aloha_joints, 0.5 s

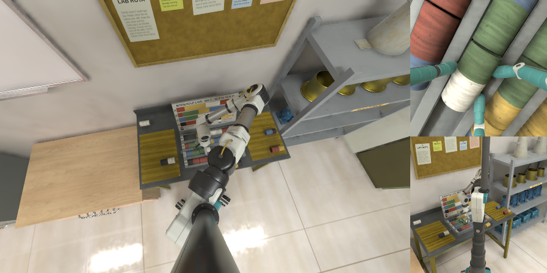R joints 77 89 -123 126 -119 55 -89, 205 -354 39, -3 2 -100, 70 -71 -3, 46, tips 0 -37 199, 22 14 198, -21 14 198. Torso joints 511. Base. Head -57 68. Camera 4 -60 1182, 20 -31 -93, -84 -55 0
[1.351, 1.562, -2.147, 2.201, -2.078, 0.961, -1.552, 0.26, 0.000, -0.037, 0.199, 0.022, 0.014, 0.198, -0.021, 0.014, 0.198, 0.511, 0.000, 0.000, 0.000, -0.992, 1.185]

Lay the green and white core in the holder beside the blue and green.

[1.349, 1.562, -2.146, 2.204, -2.080, 0.961, -1.550, 0.29, 0.000, -0.040, 0.199, 0.025, 0.015, 0.198, -0.024, 0.015, 0.198, 0.511, 0.000, 0.000, 0.000, -0.991, 1.185]
